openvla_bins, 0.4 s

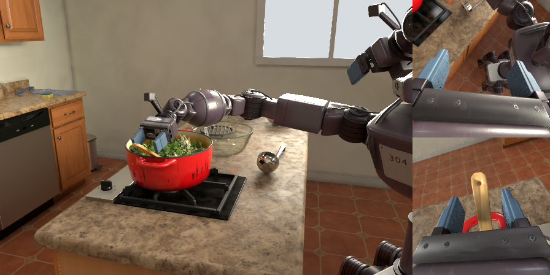R -169 18 968, -38 58 -72, -91 -11 39, 60. L 381 -148 776, -12 33 93, 97 -14 17, 94. Camera 1436, 0 -95 -30

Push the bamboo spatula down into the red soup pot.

129 125 128 128 128 128 163 128 128 128 128 128 128 255
